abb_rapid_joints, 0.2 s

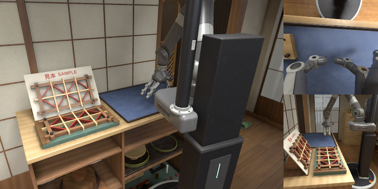R joints 37 31 36 130 -40 34 -88, 459 -20 877, -1 5 -100, -21 98 5, 17, tips 0 -21 158, 30 125 157, 0 19 160, -30 124 157. Torso joints 777. Base. Camera -650 575 1432, 84 -36 -41, -38 -93 3
MoveAbsJ [36.9,30.5,35.7,129.8,-39.9,33.7,-87.8], vmax, fine, tool0;
g_MoveTo 16.5;
Set_thumb [0.0,-21.1,157.7];
Set_index [30.3,124.6,156.7];
Set_middle [0.0,18.8,160.2];
Set_ring [-30.3,124.4,156.9];
Set_torso [776.9];
Set_base [0.0,0.0,0.0];

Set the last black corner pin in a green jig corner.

MoveAbsJ [42.4,33.0,34.6,124.7,-41.0,37.1,-96.4], vmax, fine, tool0;
g_MoveTo 16.9;
Set_thumb [0.0,-21.2,157.7];
Set_index [30.3,124.2,157.2];
Set_middle [0.0,19.1,160.1];
Set_ring [-30.3,124.6,156.7];
Set_base [0.1,0.0,0.0];
